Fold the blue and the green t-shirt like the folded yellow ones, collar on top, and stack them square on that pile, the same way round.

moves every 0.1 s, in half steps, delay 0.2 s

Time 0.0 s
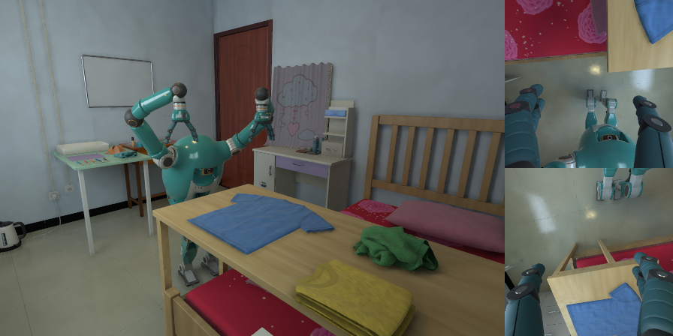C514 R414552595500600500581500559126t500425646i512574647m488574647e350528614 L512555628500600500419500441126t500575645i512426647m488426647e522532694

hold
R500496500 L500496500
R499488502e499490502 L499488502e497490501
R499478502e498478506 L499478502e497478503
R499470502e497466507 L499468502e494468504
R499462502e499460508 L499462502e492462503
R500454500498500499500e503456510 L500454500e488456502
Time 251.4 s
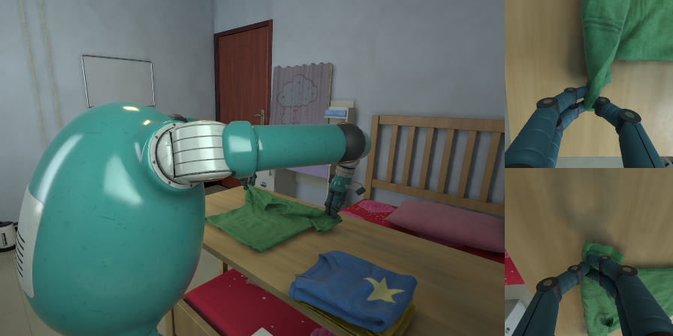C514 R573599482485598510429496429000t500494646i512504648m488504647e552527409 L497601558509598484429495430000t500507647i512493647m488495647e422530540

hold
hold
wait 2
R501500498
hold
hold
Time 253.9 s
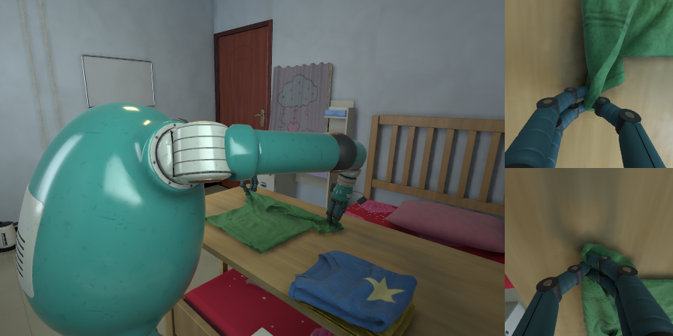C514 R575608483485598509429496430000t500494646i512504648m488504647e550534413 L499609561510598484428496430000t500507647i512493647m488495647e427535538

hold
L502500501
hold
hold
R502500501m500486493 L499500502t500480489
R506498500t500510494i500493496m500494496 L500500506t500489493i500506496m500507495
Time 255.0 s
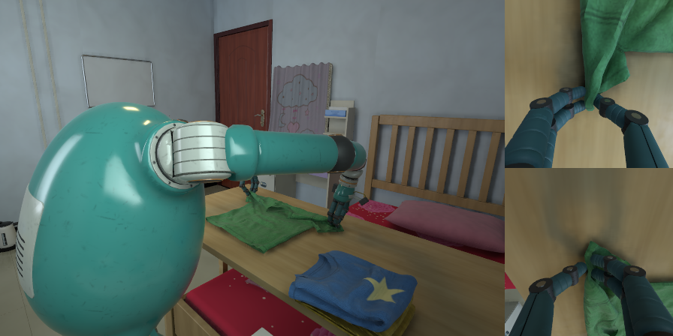C514 R577608483485598510429496430005t500488645i512510646m488511646e549534414 L499609562510598485428497430006t500512645i512488646m488490646e428535538

R504500500i500502500m500502500 L500500504i500498500m500498500
R506500500 L500498506
R507500499 L500498506
hold
R500500500 L500500500
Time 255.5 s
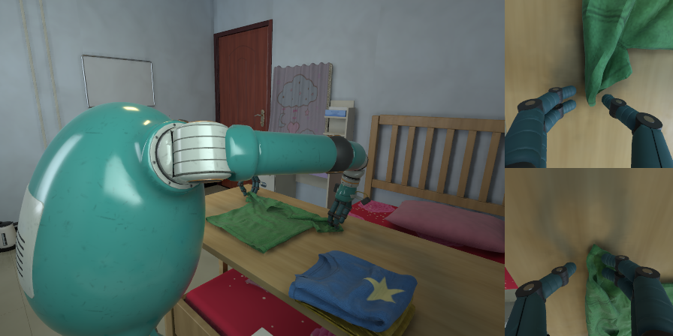C514 R578608483485598510429496430037t500473645i512526647m488527646e549535415 L499609564510598485429497430037t500528645i512473647m488474646e428536538

Li500501500
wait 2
R509488495503500497500 L494488509501500498500
R519476490505502493500e514476476 L491476518504500495500
R520468489507502494500e517468470 L491468518507498494500
R509468493507500494500 L492468510507498494500
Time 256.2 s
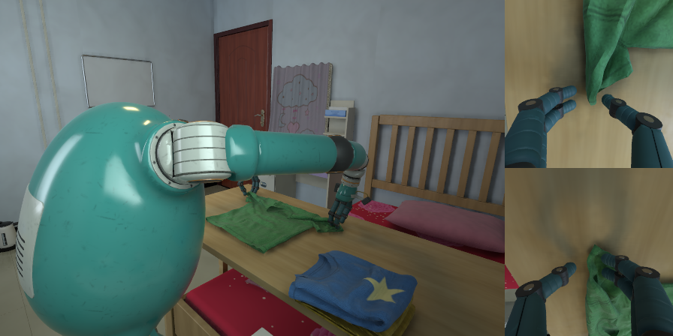C514 R579607483486598510429497429036t500473645i512526647m488526646e549534414 L498608565510598486428497430037t500528645i512474647m488474646e428535538

R498466495507500494500 L492464499505500493500
R488458497507500494500 L496458490505500493500
R474456494507502494500 L494456474507498494500
R462456493507502494500 L492456462507498494500
R455460493507500494500 L491460458505500493500
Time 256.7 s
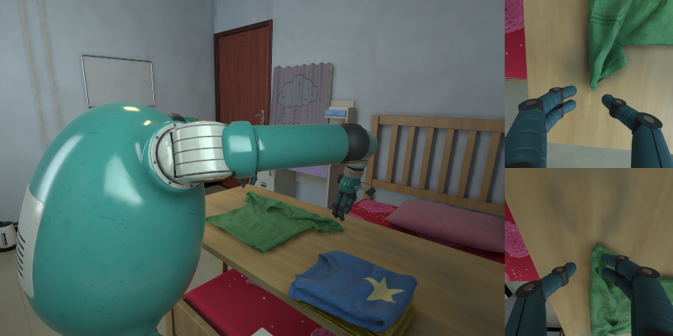C514 R581598481492598517429506430036t500473645i512526647m488526646e554526405 L496598567516598492429506430037t500528645i512474647m488474646e419529542

R451468493505500493500 L491470453505500493500e464470505
R453478494506500496500 L492480451505500493500
R452486496508500497500 L494484452502500494500
R452494496505500498500 L494494452502500494500
R451492497505500498500e500480485 L496492453502500494500
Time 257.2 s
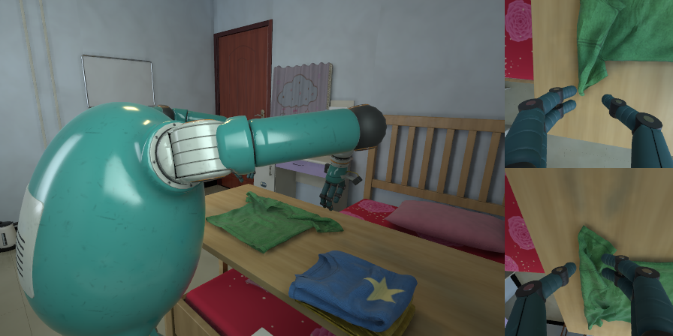C514 R569588479498597523429515431036t500473645i512526647m488526646e556516394 L494589555523597498430515430037t500528645i512474647m488474646e408521543

R451494497505500498500 L496494451500500494500
R451496497505500498500 L496496451500500494500
R453498498505500498500 L498498452502500494500
R455498499504500500500 L498496456
R459498500504500500500 L499498461502500496500
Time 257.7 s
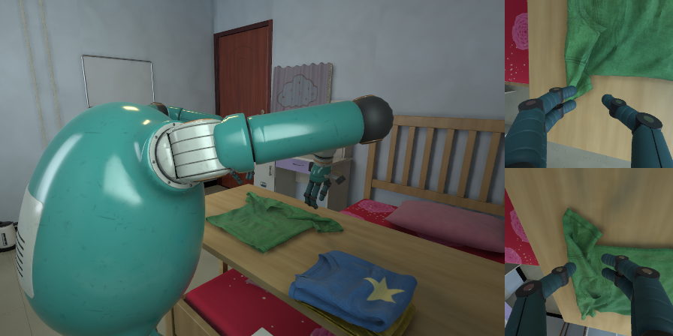C514 R556586478501596528429521433036t500473645i512526647m488526646e557512389 L493587542528596500431520430037t500528645i512474647m488474646e402519544

R465498501 L499500465502500496500
R478500500503500499500 L500500478
hold
R500500500
L500500500
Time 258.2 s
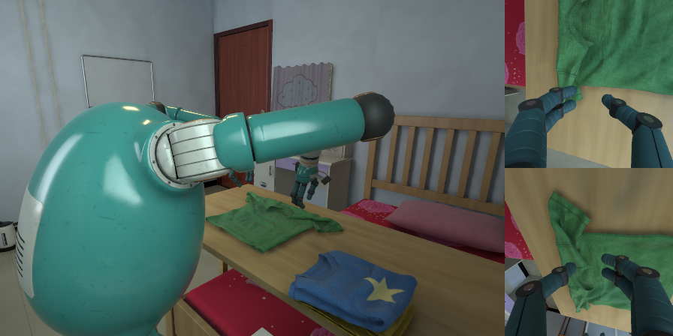C514 R546586478503595532429524434036t500473645i512526647m488526646e557511389 L493586532531595502432523430037t500528645i512474647m488474646e402518544

hold
hold
B504500500
B515500500
B525500501
B527500501
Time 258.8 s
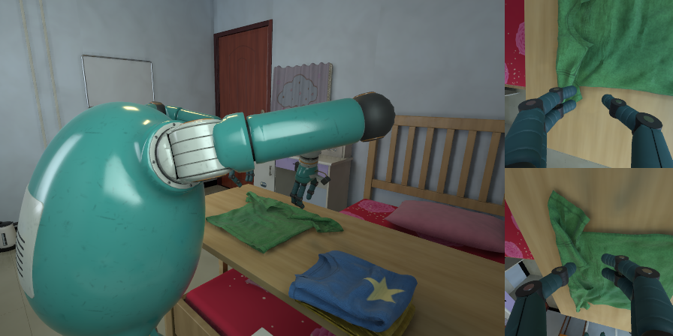C514 R546586478503595532429524434036t500473645i512526647m488526646e557511389 L493586532531595502432523430037t500528645i512474647m488474646e402518544

B517500501
L497496497501500498500
hold
hold
L501504503
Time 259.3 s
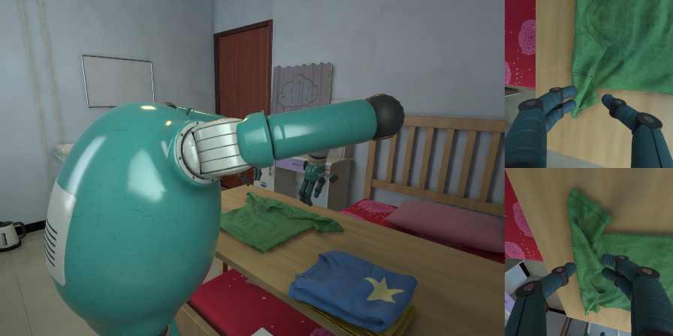C514 R554586486502595531429524433036t500473645i512526647m488526646e564511396 L501587540531595501432523430037t500528645i512474647m488474646e409518551

hold
hold
hold
hold
hold
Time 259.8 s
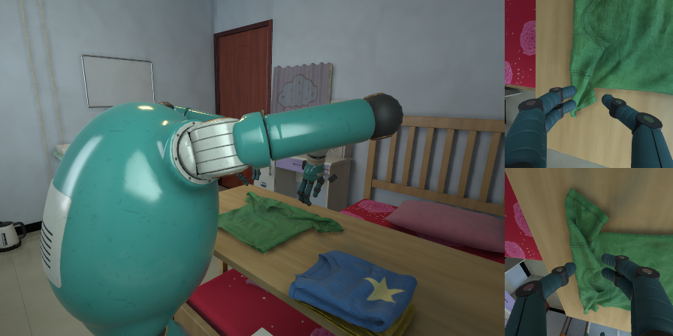C514 R553586485502595532429524433036t500473645i512526647m488526646e564511396 L500587539531595502433524430037t500528645i512474647m488474646e408518550

R499508508496496500500t500501500i500498500m500499500 L508508497500504504500t500498500i500502500m500501500
R495516513493490501500t500504500i500495500m500495500 L515516491499510508500t500495500i500505500m500504500
R493522517489488500500i500495500 L521522491500512511500
R494524519487486499500t500504500i500496500m500495500 L523524490500514511500t500496500m500504500
R493526523487484501500m500499500 L525526486500516511500m500501500
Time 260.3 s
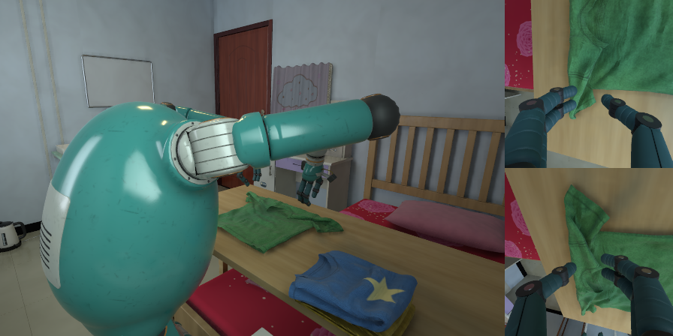C514 R552587487501596529432522430034t500474645i512525647m488525646e564512398 L501588538529596501429521432034t500526645i512476647m488475646e411519550

R491528522487484501500t500507498i500494498m500495499 L525528486499516513500t500493498i500506498m500505499
R491528522487484501500t500502500i500498500m500498500 L528528485500516515500t500498500i500502500m500501500
R493528523487484501500t500506499i500495499m500495499 L527528487501516513500t500495499i500504499m500504500
R493526523487486501500t500498502i500502501m500501501 L527528487499516513500t500503501i500498501m500500501
R494524521489486500500t500498501 L522526488499514513500
